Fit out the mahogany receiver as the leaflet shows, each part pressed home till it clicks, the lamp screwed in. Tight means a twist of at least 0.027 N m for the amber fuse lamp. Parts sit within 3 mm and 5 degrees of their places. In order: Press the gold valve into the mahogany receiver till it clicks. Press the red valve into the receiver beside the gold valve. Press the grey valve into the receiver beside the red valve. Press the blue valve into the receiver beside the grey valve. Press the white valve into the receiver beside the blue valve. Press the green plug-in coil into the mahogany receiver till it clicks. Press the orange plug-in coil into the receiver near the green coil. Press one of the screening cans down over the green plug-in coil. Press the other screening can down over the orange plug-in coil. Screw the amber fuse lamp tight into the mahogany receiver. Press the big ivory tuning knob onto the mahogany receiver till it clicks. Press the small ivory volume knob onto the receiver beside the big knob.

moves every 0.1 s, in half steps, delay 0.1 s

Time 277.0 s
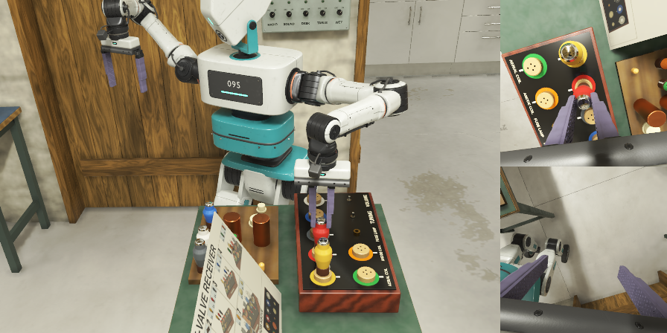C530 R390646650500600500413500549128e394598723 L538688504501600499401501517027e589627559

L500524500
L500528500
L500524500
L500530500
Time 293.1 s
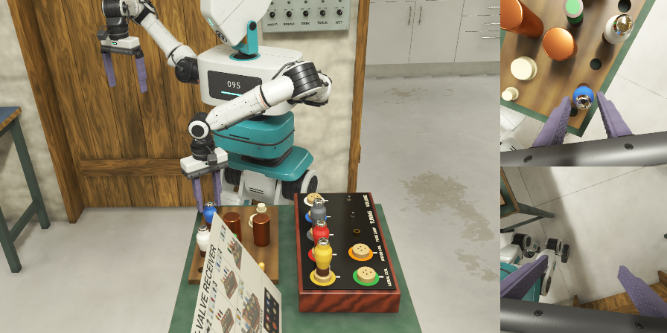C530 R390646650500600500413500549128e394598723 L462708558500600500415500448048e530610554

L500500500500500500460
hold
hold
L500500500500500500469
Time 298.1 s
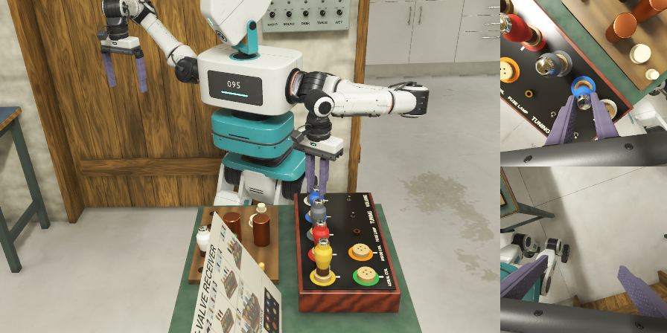C530 R390646651500600500413500549128e394598723 L540690546499600499421500561027e608636576

L500530500
L501532502
hold
hold
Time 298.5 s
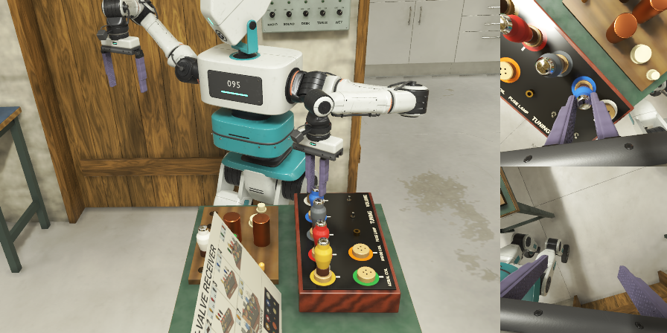C530 R390647651500600500413500549128e394598723 L540690546500600498421501561027e608636576

L501516502
L501502502504500500513
L501498502
hold
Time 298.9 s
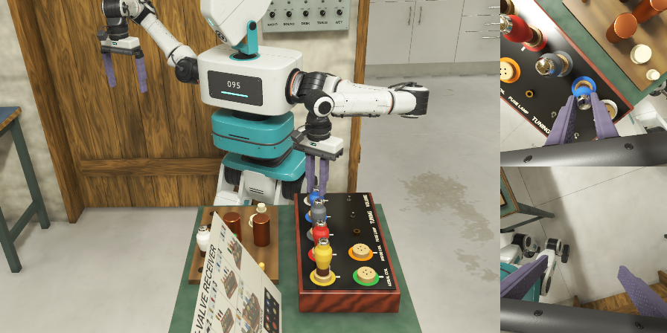C530 R390647650500600500413500549128e394598723 L540690546500600499421500561027e608636575

hold
hold
hold
hold
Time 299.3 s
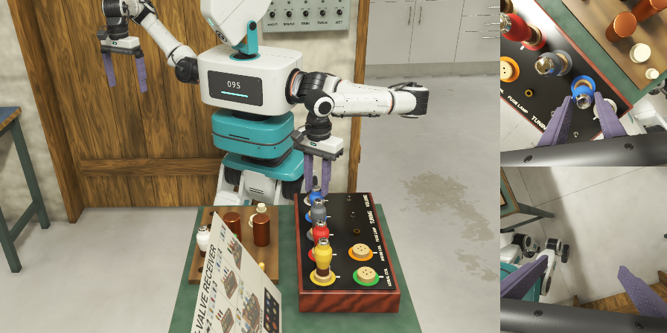C530 R390646650500600500413500549128e394598723 L540690546500600500421500561040e608636575

hold
L500476500
L497450499
L484426496
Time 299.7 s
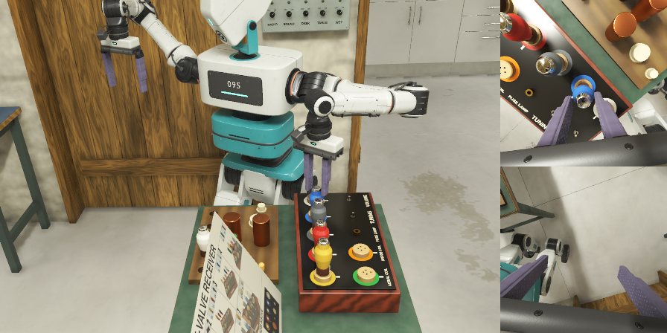C530 R390646650500600500413500549128e394598723 L540688546500600500421500561040e608636575

L464416491500500500508e467436476
L434440484
L409472477500498500500
L396500474
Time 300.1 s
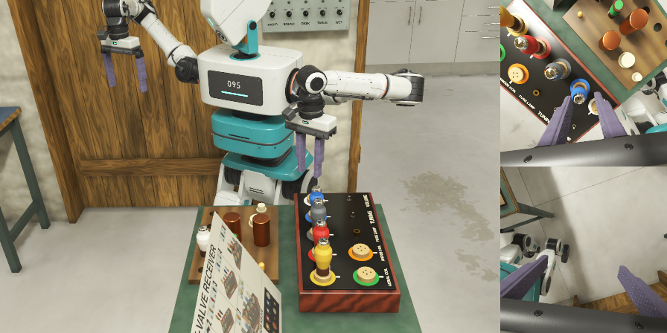C530 R390646650500600500413500549128e394598723 L532673544500600500421500561041e601623570

L392512472
L392518472
L393520473e404468464
L393520473
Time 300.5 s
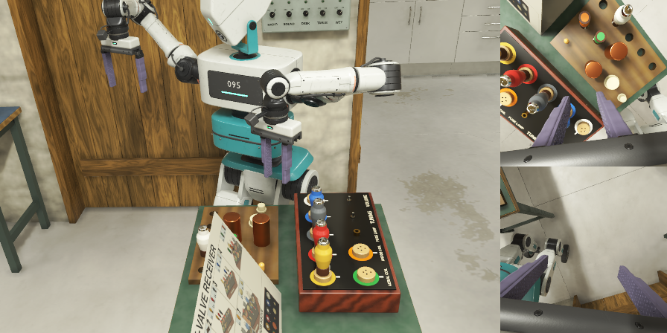C530 R390646650500600500413500549128e394598723 L509674538500600501420500560048e581613559

L394520471498498501500
L394520471
L392522472
L395526472
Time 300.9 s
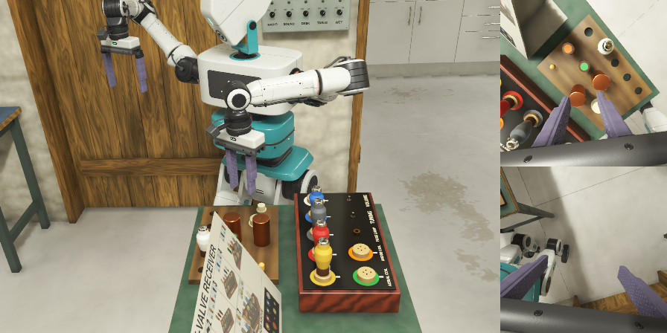C530 R390646650500600500413500549128e394598723 L489677533501600501420500559048e558609553

L400534474e396516495
L417556478
L438576482
L467574487
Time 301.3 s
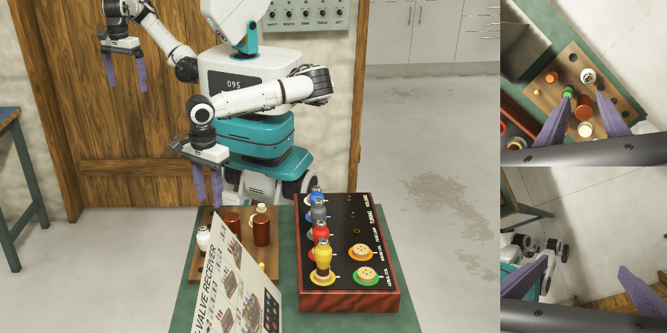C530 R390646650500600500413500549128e394598723 L465686527501600501420500559048e536613551

L487558494
L498532497
hold
hold
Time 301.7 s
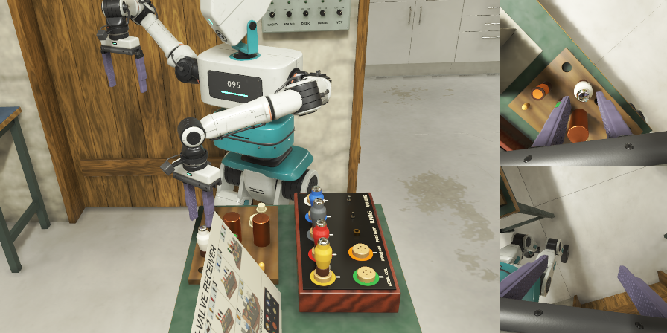C530 R390646650500600500413500549128e394598723 L460698525500600500420500559048e530620550

hold
L500516500
L498532501
L500538500
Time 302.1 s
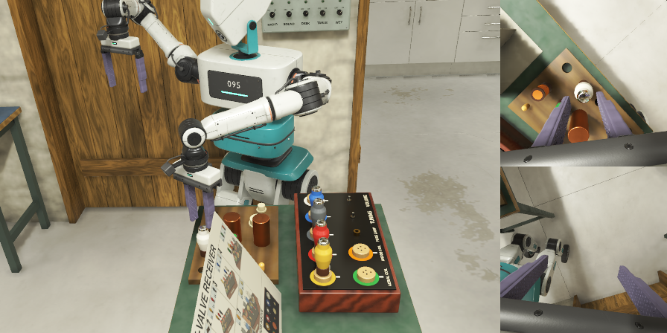C530 R390646650500600500413500549128e394598723 L460699525500600500420500559048e531620549

L500534500
L500520500
hold
hold
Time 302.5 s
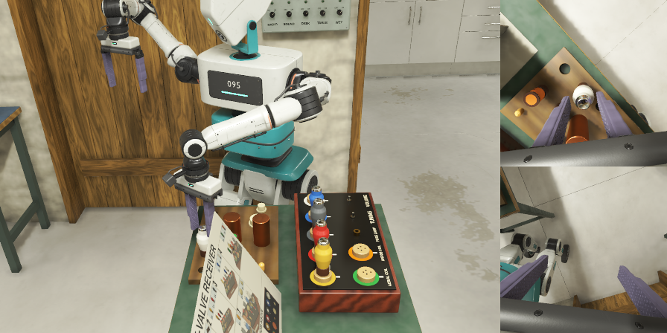C530 R390646650500600500413500549128e394598723 L460706525500600500420500559048e530623549

L500500500500498500460
L500500500500498500460
L500500500500500500460
L500500500500500500460
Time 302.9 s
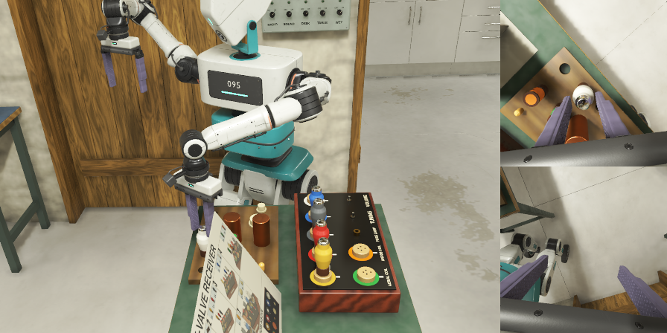C530 R390646650500600500413500549128e394598723 L460706525500600500419500559033e530623549

L500500500500500500473
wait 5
L500480500
L503456501e504474507
L504428502500498500500e506462510
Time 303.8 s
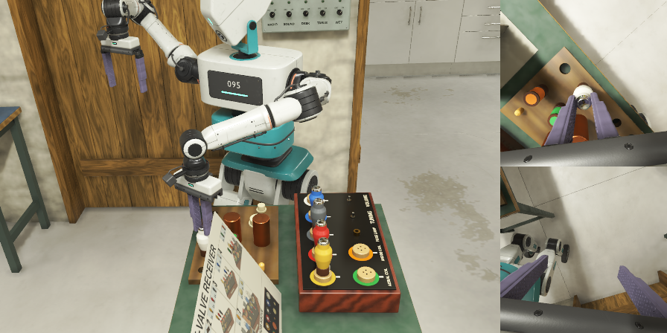C530 R390646650500600500413500549128e394598723 L460704525500600500419500559027e530623549

L510412505500494500500e514456512
L527408514500490500500
L545416524500488500500
L564434534502486499500
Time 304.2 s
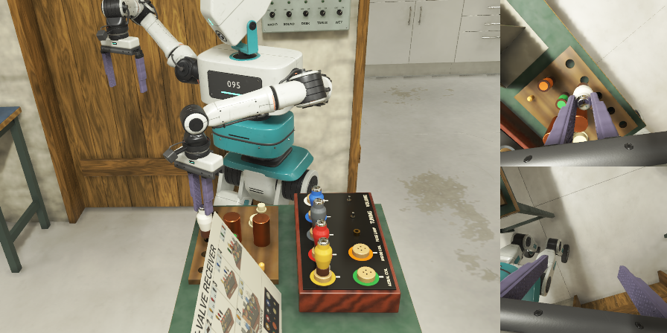C530 R390646650500600500413500549128e394598723 L463687527500600500417500555027e535613551

L579454539502486499500
L587472544502486499500e593476514
L592482548502486499500e595484518
L593488547502488499500e593494519
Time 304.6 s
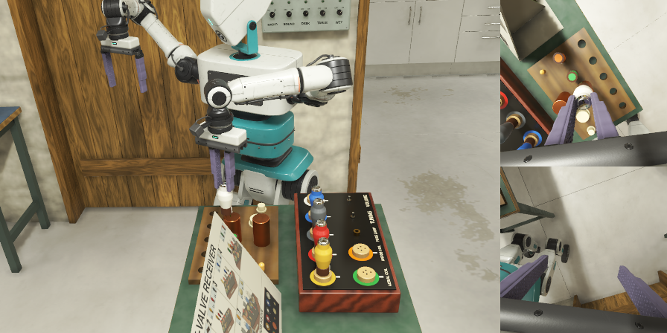C530 R390646650500600500413500549128e394598723 L479676535499600499411500546027e553606554

L593488547502488499500e592502522
L593490547502486499500e590510525
L592490548502486499500e589516531
L592488548502486496500e585520533
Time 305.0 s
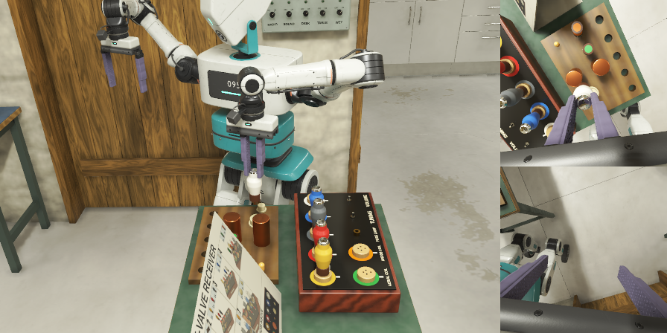C530 R390646650500600500413500549128e394598723 L499673545499600499407499537027e574607559

L593488547502486496500e584530536
L593488547502486499500e584542538
L593490547502488499500e580552540
L591496546502488499500
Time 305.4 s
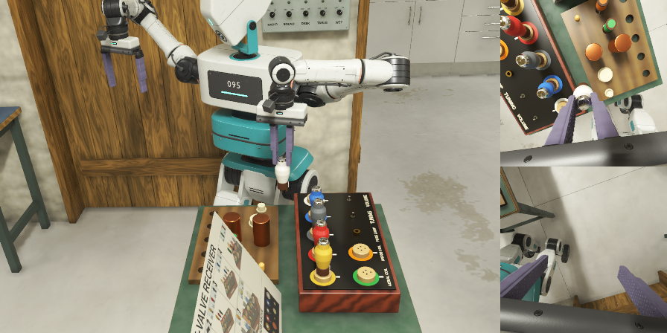C530 R390646650500600500413500549128e394598723 L519670556499600499404499528027e593614567

L588508545501488497500
L573538536501490497500
L553564526503494498500
L530564515
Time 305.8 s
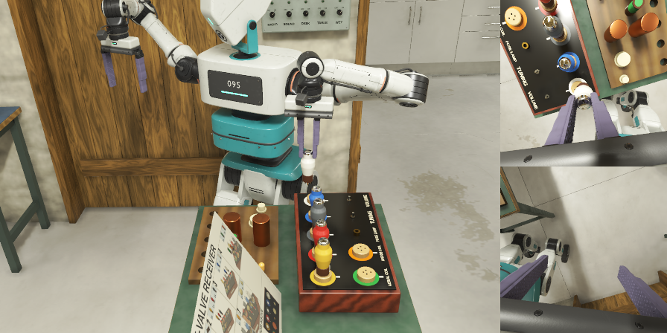C530 R390646650500600500413500549128e394598723 L537673565499600499402499520027e608630576

L510546505
L501524502499500498500
hold
hold
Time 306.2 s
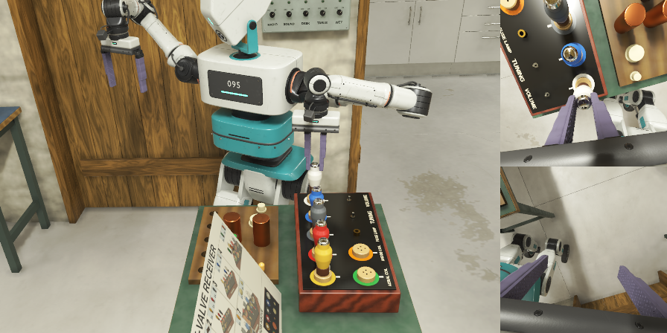C530 R390646650500600500413500549128e394598723 L541683567500600500402500518027e611639580

hold
L499500498
L499504498
L499506498
L499508498
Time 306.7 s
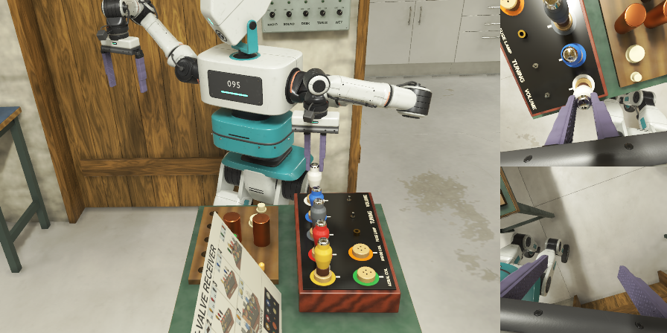C530 R390646650500600500413500549128e394598723 L541684567500600500402500518027e611639579

L500510500
L500510500
L500510500
L500514500
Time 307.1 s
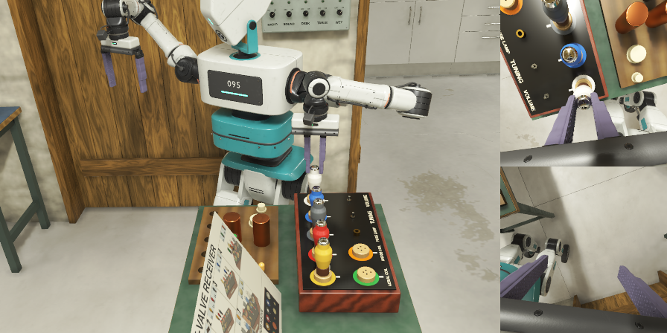C530 R390646650500600500413500549128e394598723 L541686567500600500402500518027e611639580

L500516500
L500514500
L500518500
L500522500
